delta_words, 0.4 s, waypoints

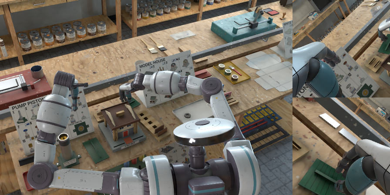R -100 1392 1554, -1 100 0, -65 0 76, 17, tips 21 39 153, 34 77 155, 9 76 155. L -362 1146 1282, 0 100 0, 16 0 -99, 119, tips 22 14 152, 30 -130 154, 6 -130 154. Camera 1449, 2 66 75, 100 -3 0

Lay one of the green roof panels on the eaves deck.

R right 1 down 29 tipaway 0 close 1t500500500i500500500m500500500 L right 0
